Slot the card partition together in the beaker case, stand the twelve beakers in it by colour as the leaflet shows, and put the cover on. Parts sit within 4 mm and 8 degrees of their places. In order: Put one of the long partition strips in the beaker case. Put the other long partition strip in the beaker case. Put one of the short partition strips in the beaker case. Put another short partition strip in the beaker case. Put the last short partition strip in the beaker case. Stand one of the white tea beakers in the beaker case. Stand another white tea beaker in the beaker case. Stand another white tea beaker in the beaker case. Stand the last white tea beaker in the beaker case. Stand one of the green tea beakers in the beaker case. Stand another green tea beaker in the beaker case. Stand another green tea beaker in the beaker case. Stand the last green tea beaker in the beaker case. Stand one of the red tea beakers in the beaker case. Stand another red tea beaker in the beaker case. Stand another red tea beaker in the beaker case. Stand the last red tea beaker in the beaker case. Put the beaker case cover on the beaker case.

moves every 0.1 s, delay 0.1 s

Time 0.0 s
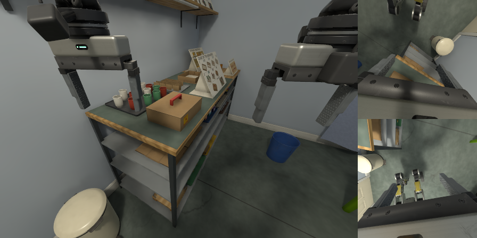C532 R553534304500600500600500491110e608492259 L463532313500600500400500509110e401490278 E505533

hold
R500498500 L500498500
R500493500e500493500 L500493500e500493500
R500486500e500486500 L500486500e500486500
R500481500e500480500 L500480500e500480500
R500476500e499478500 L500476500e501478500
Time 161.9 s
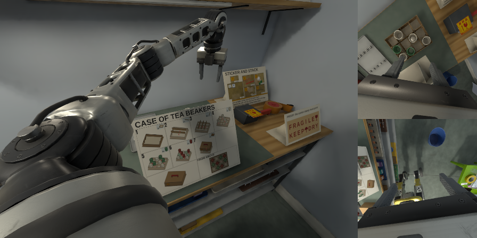C536 R591533242500600500562500421110e596492171 L534552399509598519591500458066e475523348 E552536

B501500434
R500500499 B502500428
R500500499 B502500424
B501500422
L500500499 B501500423
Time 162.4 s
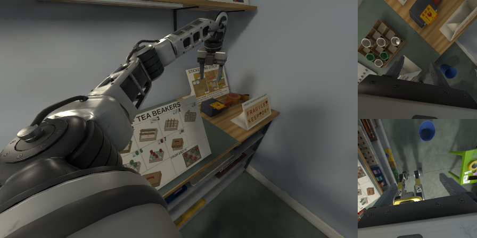C536 R591533242500600500562500421110e596492171 L534552399509598519590500457066e475523348 E552536

L500500499 B501500427
B502500433
B502500440
L499500501 B501500450
B500500462
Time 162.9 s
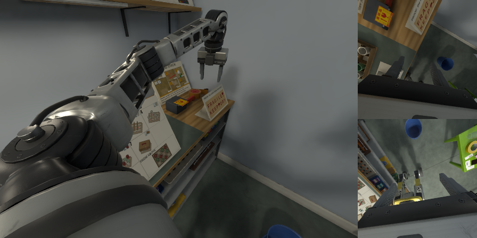C536 R591533242500600500562500421110e596492171 L535552399509598519590500457066e475523348 E552536

L498500500 B500500474
R499500501 L498500500 B501500487
R500500502 L498500501 B502500501
B504500514
B507500526
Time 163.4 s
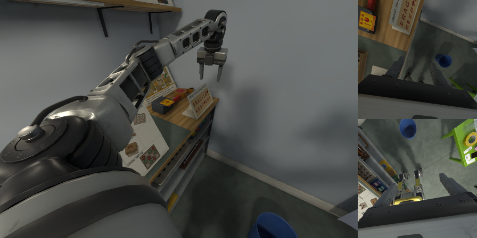C536 R591533242500600500562500421110e596492172 L534552399509598519590500457066e475523348 E552536

R500500501 L499501501500499500500 B510500538
B513500549
L499501501 B516501558
R499500501 L499500500 B519501565
B520501572
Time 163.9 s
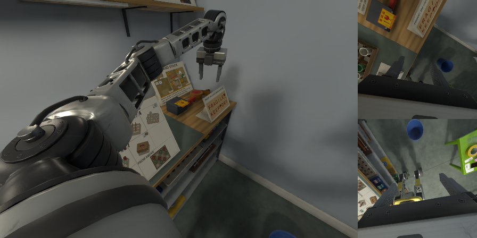C536 R591533242500600500562500421110e596492172 L533552399509598519591500458066e474523348 E552536

L499500501 B521501576
B522502578
B522502579
R500500501 B522502577
B520501573
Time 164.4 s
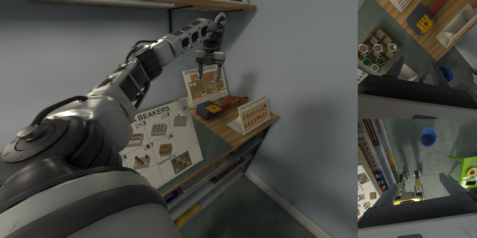C536 R590533242500600500562500421110e596492172 L533552399509598519591500458066e474523348 E552536

L500500499 B519501567
R500500499 B517501560
B514501551
L501500500 B511501540
B508500529
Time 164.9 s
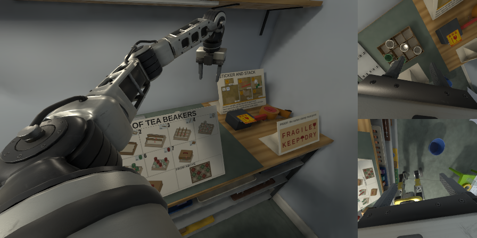C536 R590533243500600500562500421110e596492172 L533552399509598519591500458066e474523348 E552536

R500500499 L501499499 B505500517
R501500498 L502500499
R500500498
hold
hold
